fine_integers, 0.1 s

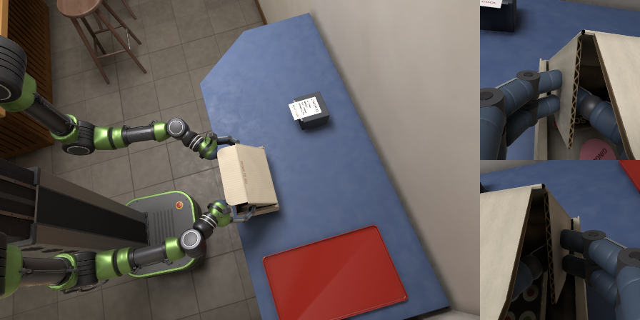R 592 -106 127, 92 12 -38, 9 -99 -9, 0, tips 0 -8 143, 12 7 144, -12 7 144. L 590 109 128, 92 -11 -37, -8 -99 10, 0, tips 0 10 143, 12 -5 144, -12 -6 144. Base. Camera 607 -314 1137, -2 35 -93, 98 -18 -9
59159,-10644,12708,-25077,-412,-16709,0,0,-833,14296,1152,667,14436,-1151,742,14382,58989,10888,12822,25055,-230,16788,0,0,1007,14292,1151,-497,14391,-1151,-556,14390,0,0,0

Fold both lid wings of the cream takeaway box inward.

59274,-10436,12305,-25008,-665,-16669,0,0,334,13656,1152,-1348,13459,-1152,428,14241,59102,10671,12294,25037,-543,16713,0,0,-160,13732,1151,1215,13612,-1152,-135,14184,-3,11,1
